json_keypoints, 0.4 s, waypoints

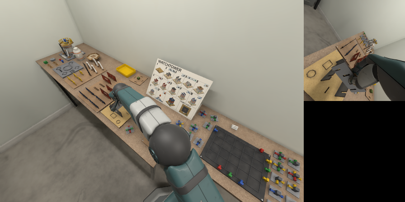R 121 750 136, 25 7 -96, -25 97 0, 0, tips 15 40 123, 24 52 125, 6 52 125. Base. Head 52 50. Camera -14 234 732, 39 51 -77, 79 -61 0
{"arm": {"points": [90.7, 741.8, 252.1, 123.7, 740.4, 136.3, 118.7, 759.7, 136.3], "thumb": [15.2, 40.1, 123.4], "index": [23.5, 51.9, 125.0], "middle": [6.2, 52.3, 124.7]}, "base": [0.0, 0.0, 0.000], "head": [0.914, 0.874]}

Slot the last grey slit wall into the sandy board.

{"arm": {"points": [92.6, 741.2, 252.4, 125.8, 739.6, 136.6, 120.7, 759.3, 136.7], "thumb": [22.2, 81.3, 95.7], "index": [17.0, 26.9, 110.1], "middle": [4.3, 32.3, 111.7]}, "base": [31.1, 1.3, 0.083], "head": [0.912, 0.874]}
